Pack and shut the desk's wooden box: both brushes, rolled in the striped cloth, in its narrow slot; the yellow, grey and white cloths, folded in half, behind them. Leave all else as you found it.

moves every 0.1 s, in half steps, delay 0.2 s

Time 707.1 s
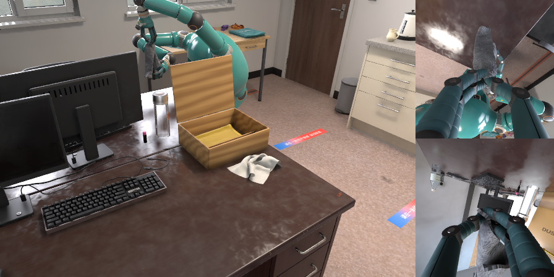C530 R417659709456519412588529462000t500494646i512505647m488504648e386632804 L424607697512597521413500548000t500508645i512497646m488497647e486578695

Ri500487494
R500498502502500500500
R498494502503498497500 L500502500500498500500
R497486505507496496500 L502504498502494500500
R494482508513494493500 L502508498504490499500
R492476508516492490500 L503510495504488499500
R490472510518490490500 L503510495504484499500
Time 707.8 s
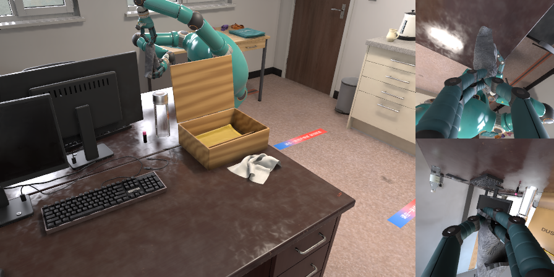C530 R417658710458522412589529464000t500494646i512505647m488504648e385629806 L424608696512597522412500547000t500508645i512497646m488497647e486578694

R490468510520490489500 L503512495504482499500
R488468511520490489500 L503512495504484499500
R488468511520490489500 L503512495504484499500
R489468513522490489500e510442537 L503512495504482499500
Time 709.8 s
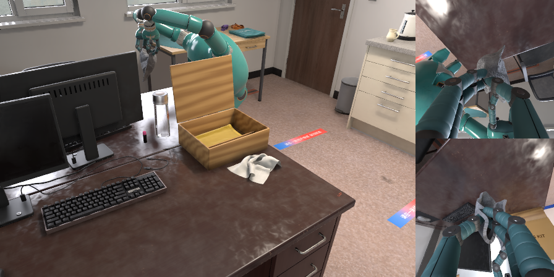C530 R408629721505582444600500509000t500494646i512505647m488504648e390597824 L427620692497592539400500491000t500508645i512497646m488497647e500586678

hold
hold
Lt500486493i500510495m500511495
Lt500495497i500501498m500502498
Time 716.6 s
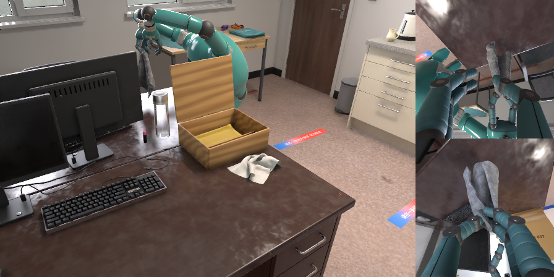C530 R408629721505582444600500509000t500494646i512505647m488504648e390597824 L427620692497592539400500491026t500522646i512479647m488479646e500586678

hold
hold
hold
hold
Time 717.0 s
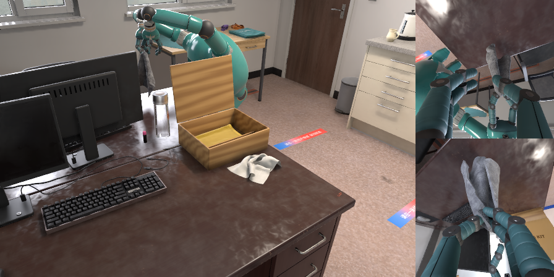C530 R408629721505582444600500509000t500494646i512505647m488504648e390597824 L427620692497592539400500491026t500522646i512479647m488479646e500586678

hold
hold
hold
hold
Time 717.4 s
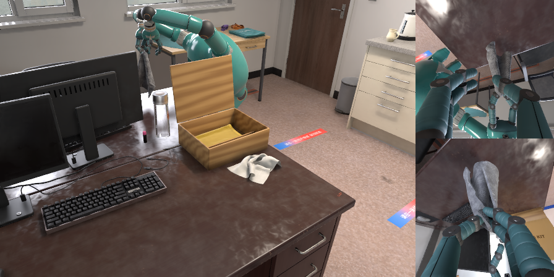C530 R408629721505582444600500509000t500494646i512505647m488504648e390597824 L427620692497592539400500491026t500522646i512479647m488479646e500586678

hold
hold
hold
hold
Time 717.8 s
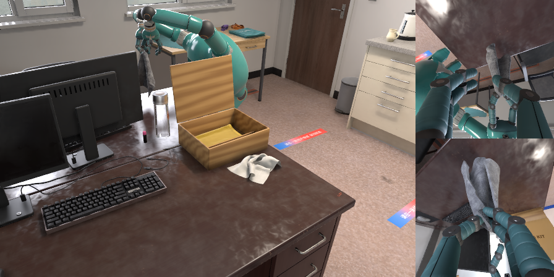C530 R408629721505582444600500509000t500494646i512505647m488504648e390597824 L427620692497592539400500491026t500522646i512479647m488479646e500586678

hold
hold
hold
hold
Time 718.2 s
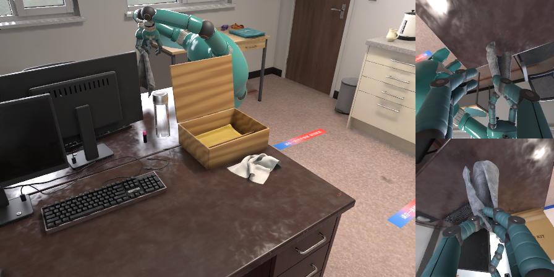C530 R408629721505582444600500509000t500494646i512505647m488504648e390597824 L427620692497592539400500491026t500522646i512479647m488479646e500586678

hold
hold
hold
hold
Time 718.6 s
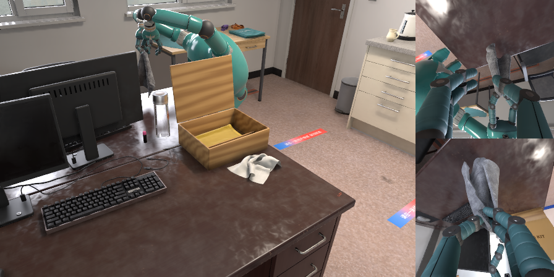C530 R408629721505582444600500509000t500494646i512505647m488504648e390597824 L427620692497592539400500491026t500522646i512479647m488479646e500586678

hold
hold
hold
hold
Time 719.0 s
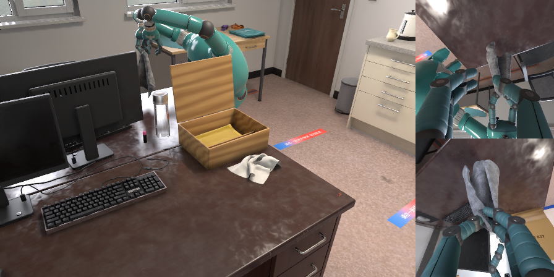C530 R408629721505582444600500509000t500494646i512505647m488504648e390597824 L427620692497592539400500491026t500522646i512479647m488479646e500586678

hold
hold
hold
R500498502500504500500 L500500500500498500500
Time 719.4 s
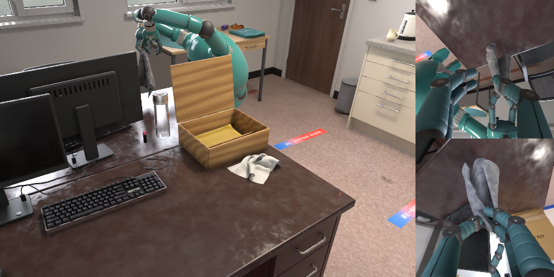C530 R408629721505582444600500509000t500494646i512505647m488504648e390597824 L427620692497592539400500491026t500522646i512479647m488479646e500586678

R498496502502508500500 L500502500500496500500
R498494502502512500500 L502504500502494502500
R499494504502518500500 L502506502502494502500
R499492506502524500500 L502508502502492502500
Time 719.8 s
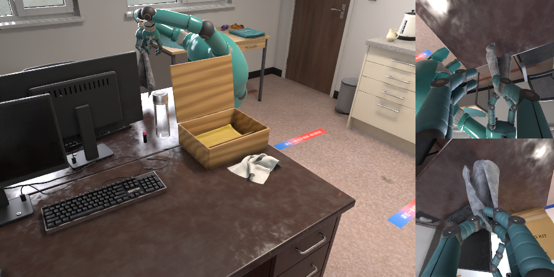C530 R408628721503583444600500506000t500494646i512505647m488504648e390597824 L427620692497592539400500490026t500522646i512479647m488479646e501586678

R499490506502526500500 L502508502502492502500t500501500m500499500e509512488
R499490504502526500500e516474498 L502508502504490501500e509516484
R499490504502528500500 L502510500504490499500e511516485
R499490504502528500500 L502510500504490501500
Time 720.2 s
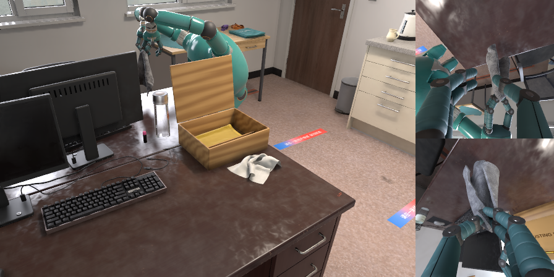C530 R408627723494583445599499489000t500494646i512505647m488504648e392593824 L428621693493591540401499485027t500522646i512479647m488479646e503587676

R499492506502526498500 L502512502504490501500
R499490506502526498500e508492488 L503512503504492501500e513514487
R499490504504528499500e506498482 L501512504502492502500i500499500e511516487
R499492504504528499500e508494482 L502514502502490502500
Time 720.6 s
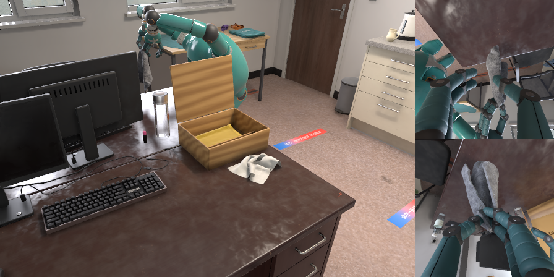C530 R407625724484584448595498469000t500494646i512505647m488504648e395588823 L428624693490590543403500477028t500523646i512479647m488478646e506590673

R499492504502526500500e506496482 L502512502504490501500
R499490504502526500500e504500481 L502512502504490501500
R497492505502528500500 L502514502504490501500e512514489
R499492504502528500500 L502514502504492501500e511518487
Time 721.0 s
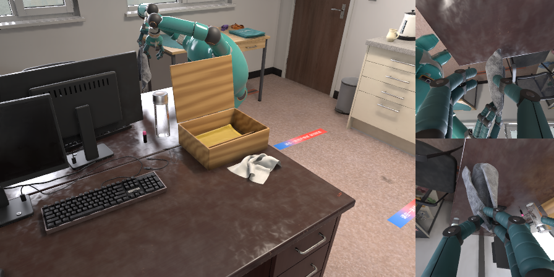C530 R407622725475585454587499450000t500494646i512505647m488503648e397587820 L428626694486589544405499470028t500523646i512478647m488478646e509592671

R499492504502528500500e510494481 L505514503502492502500e512516489
R499492504502526500500 L503514503502490502500
R499494504504526499500 L503514503504490501500
R499492504502528500500 L503514503504492501500
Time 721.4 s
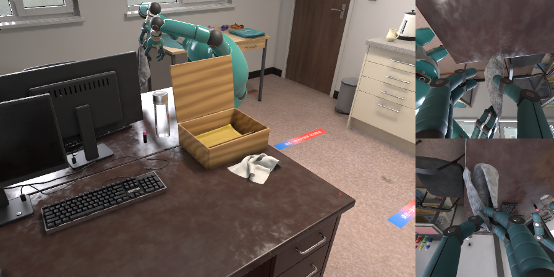C530 R406621726467586462574499433000t500494646i512505647m488503648e399586815 L429629694482587545407499464028t500523646i512478647m488478646e512595669

R499494504502528500500 L503514503504490501500
R499494504502526498500 L503516503502490502500
R498494502502526498500 L503516503502492502500
R497496503502528498500 L503516503504492501500
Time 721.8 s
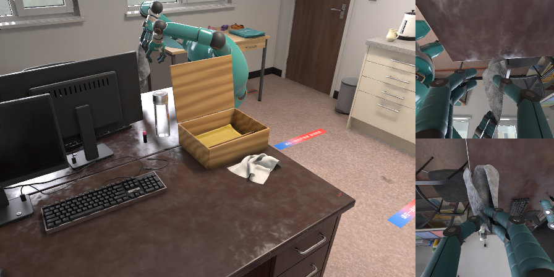C530 R406619727460587471558500419000t500495646i512505647m488503648e402584811 L429632695478586546410500457028t500523646i512478647m488478646e516597667

R499496504502528498500 L503516503507490503500
R499494504500526498500 L503518503505490505500
R499494504499526496500 L505518503505490505500
R497494505499528496500e516490488 L503518505505492505500
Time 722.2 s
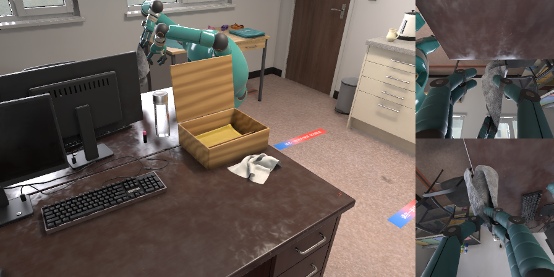C530 R405618728457588481540500408000t500495646i512505647m488503648e405582807 L430636696473584547413500451028t500523646i512478647m488478646e519599666

R497496503499528496500 L503518505507492505500
R498494502500526498500 L504518507507490505500
R499494504500526498500 L504520507505490505500
R499496504499526496500 L502520508505490505500
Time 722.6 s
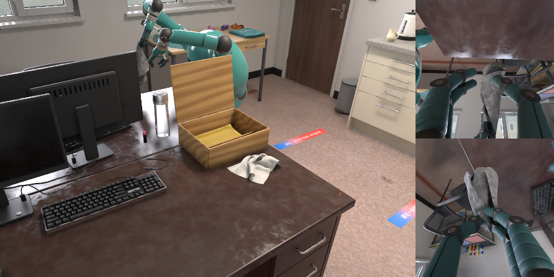C530 R405617729457590489521498402000t500495646i512505647m488503648e408581805 L430640697467581548417499445028t500523646i512478647m488478646e524602664

R497496503499528496500 L502522508505490505500
R497496503501528496500 L502522508505492503500
R499496504501526496500 L504522507505492503500
R497496505499526496500 L502522508505490505500
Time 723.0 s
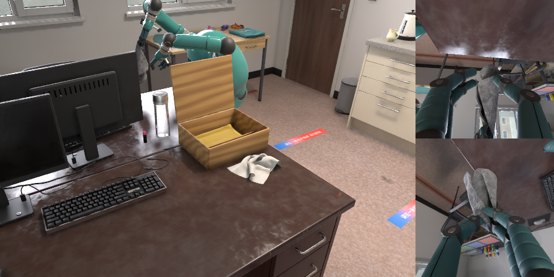C530 R404616730458591498500497400000t500495646i512505647m488503648e411580801 L431645699460578549421499438028t500523646i512478647m488478646e528604663

R497496505500526498500e514494489 L502522510505490505500
R498496502500528498500 L502524510505492505500
R498494502499528496500 L502524510507492505500
R497496503499526496500 L502524510507490505500
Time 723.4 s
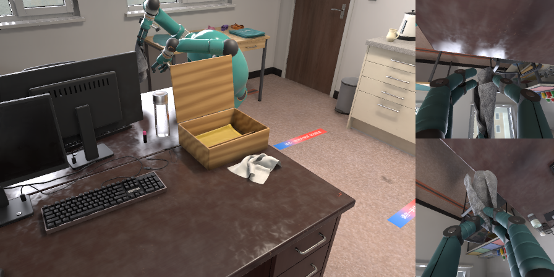C530 R404615732461592506480498402000t500495646i512505647m488503648e413580798 L431649701454574549426499433028t500523646i512478647m488478646e532606663

R497498505499526496500 L502526510505490505500
R499498504499528496500 L503526512505492505500
R498496502502526498500 L505524511505492505500
R497498503502524498500e512498489 L502522510505492503500
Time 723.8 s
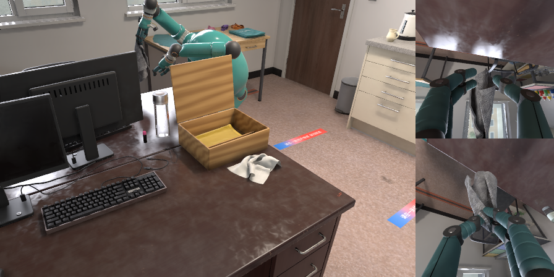C530 R403614732466593513460498408000t500495646i512505647m488503648e415580795 L431655703448570549431499428028t500523646i512478647m488478646e535609662

R497498503500520498500 L502518508505492503500
R498498502498514498500e507494496 L501514506503494503500
R500500502500510498500 L501510504
hold
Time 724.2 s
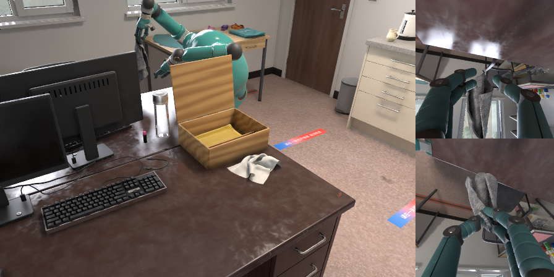C530 R403614733471594519444500417000t500495646i512505647m488503648e417580793 L432660705443567548436500424028t500523646i512478647m488478646e537610662

hold
R498500500 L500500500
hold
hold
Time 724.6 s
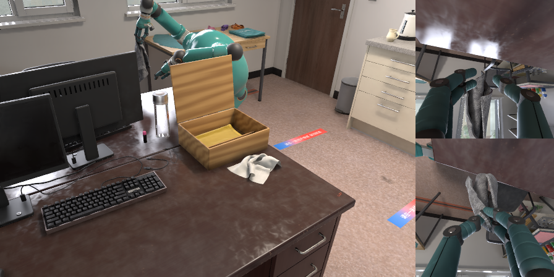C530 R403614734473594521440500420000t500495646i512505647m488503648e418580792 L432661706442566548437500423028t500523646i512478647m488478646e538610662

hold
hold
hold
hold
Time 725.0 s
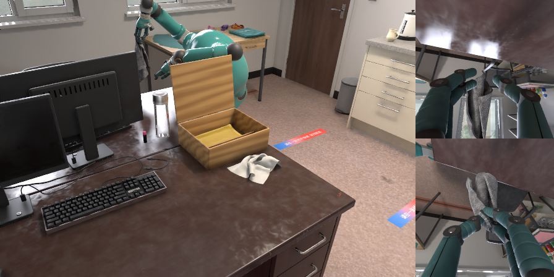C530 R403614734473594521440500420000t500495646i512505647m488503648e418580792 L432661706442566548437500423028t500523646i512478647m488478646e538610662

hold
hold
hold
hold
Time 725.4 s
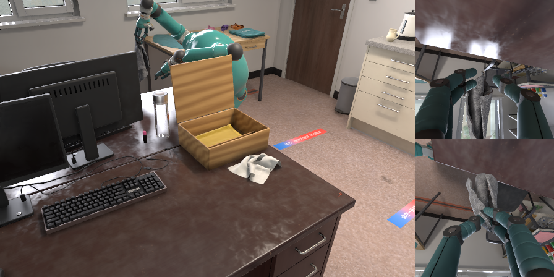C530 R403614734473594521440500420000t500495646i512505647m488503648e418580793 L432661706442566548437500423028t500523646i512478647m488478646e538610662

hold
hold
hold
hold
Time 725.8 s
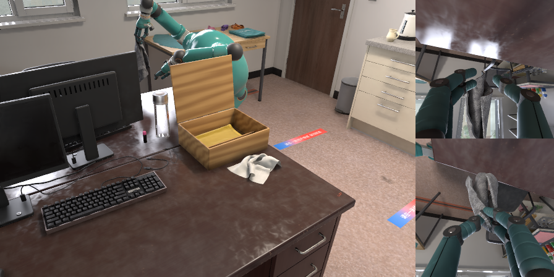C530 R403614734473594521440500420000t500495646i512505647m488503648e418580793 L432661706442566548437500423028t500523646i512478647m488478646e538610662

hold
hold
hold
hold
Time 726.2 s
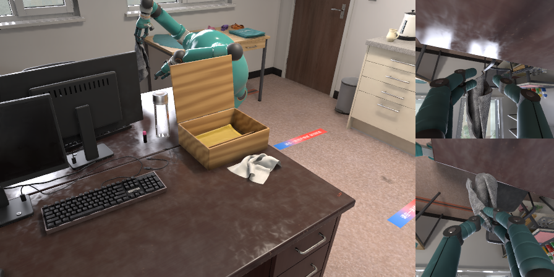C530 R403614734473594521440500420000t500495646i512505647m488503648e418580793 L432661706442566548437500423028t500523646i512478647m488478646e538610662

hold
hold
hold
hold
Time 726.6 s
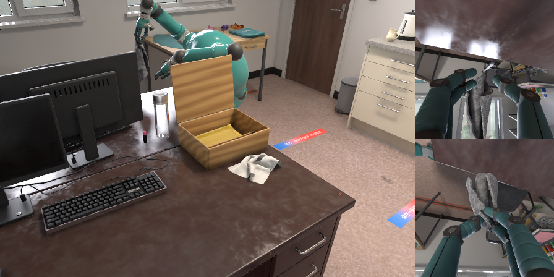C530 R403614734473594521440500420000t500495646i512505647m488503648e418580793 L432661706442566548437500423028t500523646i512478647m488478646e538610662

L497498507502502502500
L495494513502504502500
L489490525505506503500
L487488532505510505500
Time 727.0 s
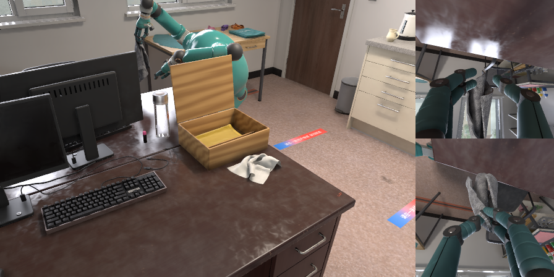C530 R403614734473594521440500420000t500495646i512505647m488503648e418580793 L432661707442565549436500423028t500523646i512478647m488478646e538611662

L484486538506514507500e471492500
L482482545508514506500
L480482548508514506500
L482482545508516506500
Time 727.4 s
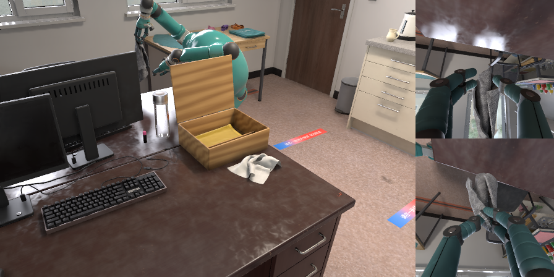C530 R403614734473594521440500420000t500495646i512505647m488503648e418580792 L428657714444561556430501429028t500523646i512478647m488478646e533610662

L482482545508516506500
L482484545508514506500
L481484543508512506500
L484486537508512506500
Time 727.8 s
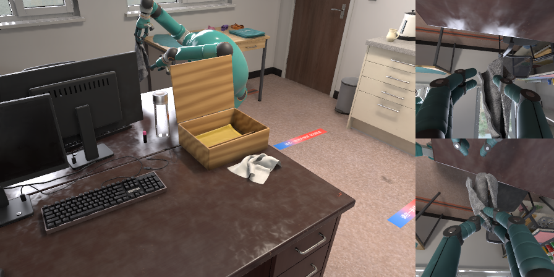C530 R403614734473594521440500420000t500495646i512505647m488503648e418580792 L424653725448555566422501438028t500523646i512478647m488478646e525609661

L489488525505510505500
L493494516503506503500
L496496509
hold
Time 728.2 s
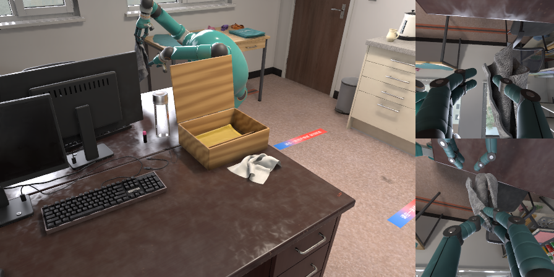C530 R403614734473594521440500420000t500495646i512505647m488503648e418580792 L421650732452550572417500444028t500523646i512478647m488478646e518611661

L500500500
hold
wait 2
L497502505
L494502510
